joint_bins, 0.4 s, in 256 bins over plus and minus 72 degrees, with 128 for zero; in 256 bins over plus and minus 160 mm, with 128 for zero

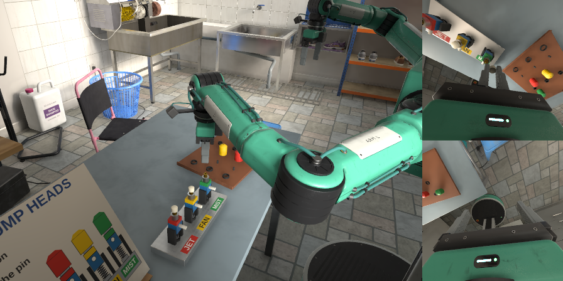R joints 113 39 -90 101 -70 100 -116, 549 -171 317, 0 0 -100, 0 -100 0, 110. L joints 90 79 -82 104 92 -97 64, 510 506 171, 0 0 -100, 63 -77 0, 15. Torso joints 552. Camera 30 1045 642, 56 -66 -50, -75 -66 3

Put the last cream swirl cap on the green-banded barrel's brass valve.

128 128 128 128 128 128 128 255 124 133 127 130 127 132 122 28 128
